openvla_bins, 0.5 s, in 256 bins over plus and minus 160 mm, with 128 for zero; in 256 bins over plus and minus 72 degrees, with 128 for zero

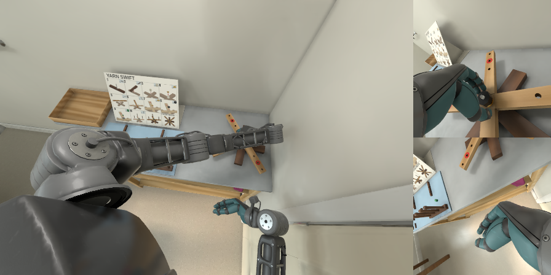R 41 289 646, -94 26 24, 22 -11 97, 10, tips 15 34 125, 21 59 125, 4 59 125, -12 60 122. L 214 6 887, 0 47 88, 74 60 -31, 42, tips 15 -18 124, 24 -75 125, 7 -75 125, -10 -40 66. Base. Head 61 62. Camera 878, 0 -47 -88

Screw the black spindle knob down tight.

128 128 128 128 128 128 27 128 128 128 128 128 128 128 128 128 128 128 128 127 128 129 128 128 128 87 128 125 128 128 132 128 128 132 128 128 128 128 128 128 128 128 128
